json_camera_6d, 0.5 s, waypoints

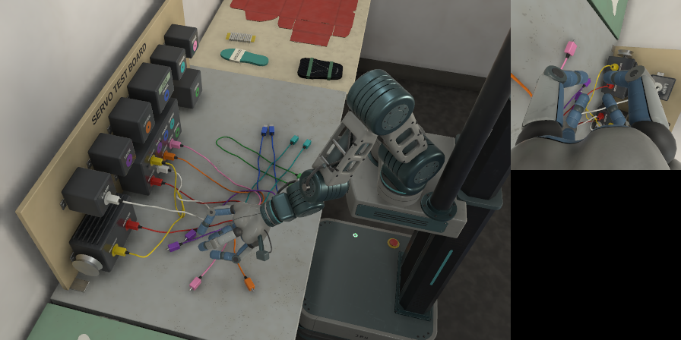R -109 173 1176, -85 42 32, -45 -89 -3, 43, tips 0 -31 157, 31 0 157, 0 31 157, -31 0 157. Base. Camera 1932, 1 -65 -76
{"arm": {"position": [-0.109, 0.173, 1.176], "rotation": [-0.273, 0.173, -0.946, -0.455, -0.890, -0.032], "gripper": 0.043, "thumb": [0.000, -0.031, 0.157], "index": [0.031, 0.000, 0.157], "middle": [0.000, 0.031, 0.157], "ring": [-0.031, 0.000, 0.157]}, "base": [0.000, 0.000, 0.000]}

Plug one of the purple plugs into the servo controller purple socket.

{"arm": {"position": [-0.153, 0.166, 1.206], "rotation": [-0.159, 0.204, -0.966, -0.557, -0.827, -0.083], "gripper": 0.043, "thumb": [0.000, -0.031, 0.158], "index": [0.032, 0.000, 0.157], "middle": [0.000, 0.031, 0.157], "ring": [-0.031, 0.000, 0.158]}, "base": [0.000, 0.000, 0.000]}
